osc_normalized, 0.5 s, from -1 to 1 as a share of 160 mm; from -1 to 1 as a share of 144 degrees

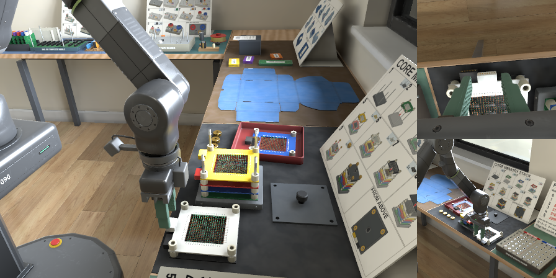R 561 -74 794, 0 0 -100, -14 99 0, 38. Base. Camera 789 -516 1241, -26 83 -50, 96 27 -4

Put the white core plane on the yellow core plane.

[0.002, 0.003, -0.125, 0.000, 0.000, 0.000, 0.31, 0.000, 0.000, 0.000]
